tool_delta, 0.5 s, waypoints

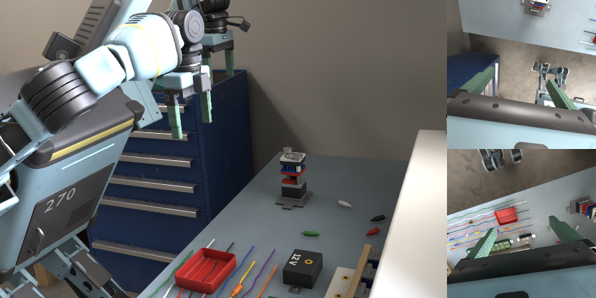R -93 295 1023, 0 100 0, 49 0 87, 110. L -32 257 1370, 0 100 0, -49 0 -87, 110. Base. Camera 599, -3 33 94, 100 9 0

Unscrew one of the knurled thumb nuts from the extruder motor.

R500500500 L500500500 B517585531
